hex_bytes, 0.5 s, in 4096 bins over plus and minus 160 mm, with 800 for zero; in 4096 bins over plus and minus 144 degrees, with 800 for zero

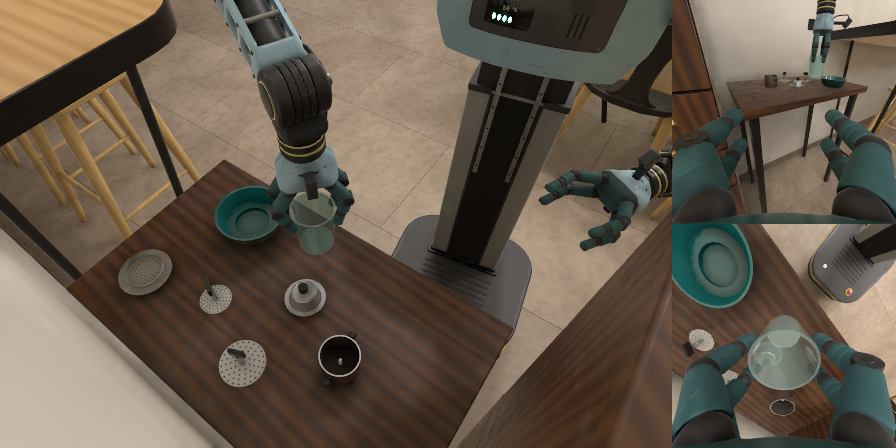R -60 526 415, 0 100 -1, 98 0 21, 54, tips 19 -35 131, 19 36 131, -19 35 131, -19 -35 131. L 360 589 445, -92 8 -38, -38 -2 92, 85, tips 19 51 131, 19 -51 131, -19 -51 131, -19 51 131. Base. Camera 654, -4 80 60, 100 5 0

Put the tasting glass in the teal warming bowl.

BBE4087C48007FE802A618008008008008008008008008008008008008028088058008008003BB800800800800800800800800800800800800800800800
